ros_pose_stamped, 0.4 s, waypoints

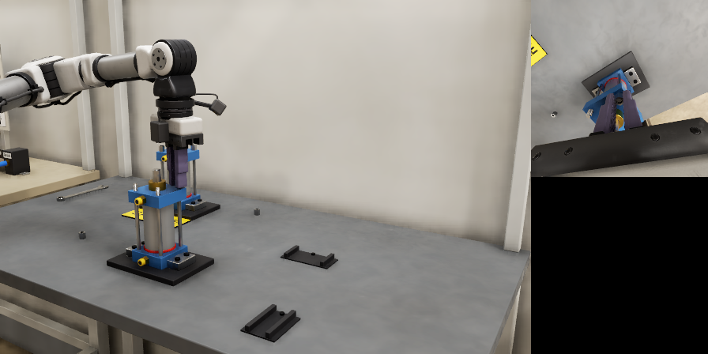R 571 -230 169, 0 0 -100, -30 -95 0, 12. Base. Camera -179 -897 430, 82 52 -25, 53 -85 0
pose: {position: {x: 0.5713, y: -0.2302, z: 0.1689}, orientation: {x: 0.988, y: -0.154, z: -0.001, w: 0.001}}
gripper: {position: 0.0122}
base: {forward: 0.0000, left: 0.0000, turn_left: 0.000}

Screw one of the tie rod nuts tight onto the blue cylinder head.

pose: {position: {x: 0.5729, y: -0.2303, z: 0.1689}, orientation: {x: 0.858, y: -0.514, z: -0.003, w: 0.001}}
gripper: {position: 0.0003}
base: {forward: -0.0001, left: -0.0002, turn_left: 0.000}
